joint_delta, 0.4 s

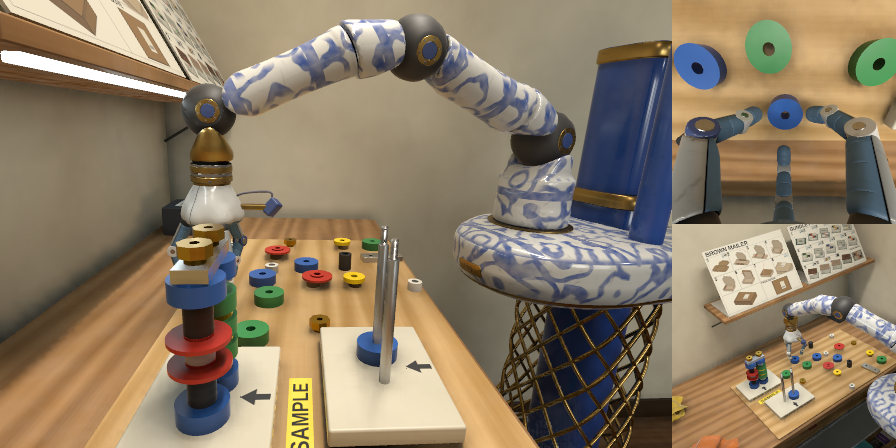R joints -5 61 -14 56 13 64 -51, 678 -11 59, 0 0 -100, 72 70 0, 58, tips 0 -37 146, 32 18 146, -32 18 146. Torso joints 525. Base. Camera 713 600 300, -35 -91 -25, -94 35 4

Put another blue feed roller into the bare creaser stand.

R501519506517501463498490t500505499i493496498m507496498 B500500500
